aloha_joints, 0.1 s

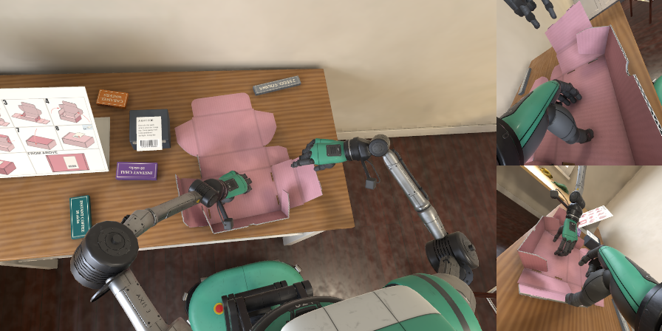R joints 25 50 -24 100 98 -68 -59, 456 -174 144, 7 27 -96, 22 93 28, 44, tips 15 6 125, 15 87 126, 6 43 73, -10 40 65, -21 39 59. L joints 96 31 -133 95 -73 11 155, 441 40 16, 1 0 -100, -32 95 -1, 65, tips 16 -4 124, 21 -84 125, 4 -84 124, -12 -86 122, -28 -88 109. Torso joints 300. Base. Camera 203 191 1105, 28 -19 -94, -23 -97 13
[1.675, 0.535, -2.324, 1.663, -1.267, 0.197, 2.704, 0.68, 0.016, -0.004, 0.124, 0.021, -0.084, 0.125, 0.004, -0.084, 0.124, -0.012, -0.086, 0.122, -0.028, -0.088, 0.109, 0.444, 0.865, -0.414, 1.751, 1.703, -1.180, -1.031, 0.45, 0.015, 0.006, 0.125, 0.015, 0.087, 0.126, 0.006, 0.043, 0.073, -0.010, 0.040, 0.065, -0.021, 0.039, 0.059, 0.300, 0.000, 0.000, 0.000]

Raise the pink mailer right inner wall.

[1.628, 0.536, -2.312, 1.632, -1.264, 0.196, 2.669, 0.63, 0.015, -0.009, 0.124, 0.021, -0.085, 0.125, 0.004, -0.085, 0.126, -0.013, -0.086, 0.122, -0.028, -0.088, 0.109, 0.539, 0.795, -0.468, 1.625, 1.677, -1.234, -1.080, 0.48, 0.015, 0.005, 0.121, 0.015, 0.087, 0.119, 0.006, 0.043, 0.074, -0.010, 0.040, 0.067, -0.022, 0.039, 0.060, 0.299, 0.000, 0.000, 0.000]
